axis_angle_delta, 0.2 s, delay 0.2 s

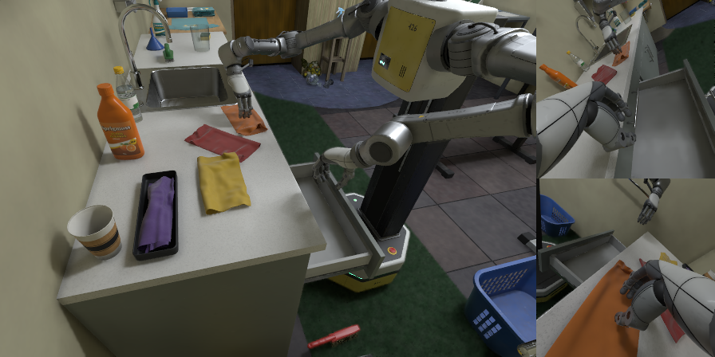R 612 -219 948, 1 2 -100, -12 99 1, 36, tips 14 25 135, 25 77 136, 6 77 136, -11 77 132. L 464 294 972, 3 -5 -100, -45 89 -6, 30, tips 15 -27 134, 25 -73 135, 6 -74 135, -11 -74 131. Base. Camera 826 815 1505, -23 -72 -66, -96 28 3

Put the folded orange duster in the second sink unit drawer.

right position: 0.1 -0.2 -0.1; gripper: 3.5; thumb: 0.0 0.0 0.0; index: 0.0 0.0 0.0; middle: 0.0 0.0 0.0; ring: 0.0 0.0 0.0
left position: -0.1 -0.2 0.1; gripper: 3.0; thumb: -0.1 0.1 0.0; middle: 0.0 0.1 0.0
base: 0.0 0.0 0.0
